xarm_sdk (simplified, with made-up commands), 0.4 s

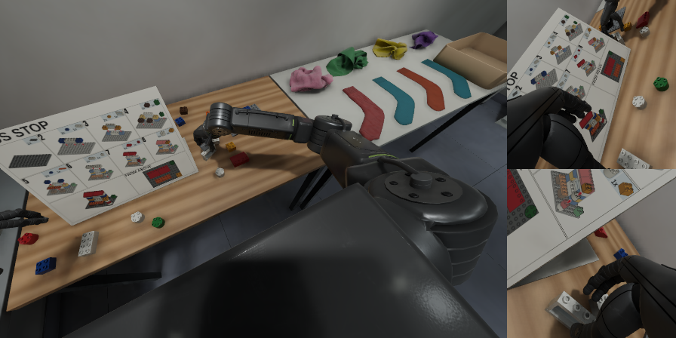R 541 -47 56, 0 0 -100, 87 49 0, 35, tips 13 15 104, 20 62 105, 5 63 105, -8 34 56, -18 33 50. L 359 373 191, 0 -1 -100, -76 64 0, 81, tips 13 10 103, 18 -89 104, 3 -90 105, -11 -90 102, -24 -88 86. Base. Camera 113 -29 560, 45 -23 -86, -45 -90 0
right.set_servo_cartesian([540.8, -47.2, 55.7, -179.9, -0.1, 119.3])
right.set_gripper_position(365)
right.move_thumb(12.8, 15.5, 104.4)
right.move_index(20.2, 62.1, 105.1)
right.move_middle(4.9, 63.2, 105.0)
right.move_ring(-8.3, 33.5, 55.7)
right.move_little(-18.1, 32.5, 50.5)
left.set_servo_cartesian([359.2, 372.9, 191.3, -179.9, -0.3, -130.1])
left.set_gripper_position(850)
left.move_thumb(12.6, 10.3, 103.3)
left.move_index(17.7, -89.1, 104.2)
left.move_middle(3.4, -89.6, 105.2)
left.move_ring(-10.5, -90.1, 102.1)
left.move_little(-23.7, -87.9, 85.7)
base.move(0.0, 0.0, 0.0)

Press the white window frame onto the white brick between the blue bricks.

right.set_servo_cartesian([540.5, -46.8, 41.5, -180.0, -0.2, 119.4])
right.set_gripper_position(175)
right.move_thumb(13.3, 24.9, 102.9)
right.move_index(19.7, 56.8, 104.6)
right.move_middle(4.9, 57.7, 104.1)
right.move_ring(-8.3, 33.5, 54.7)
right.move_little(-17.7, 32.5, 49.0)
left.set_servo_cartesian([359.3, 372.7, 191.3, -179.9, -0.3, -130.1])
base.move(0.0, 0.1, 0.0)
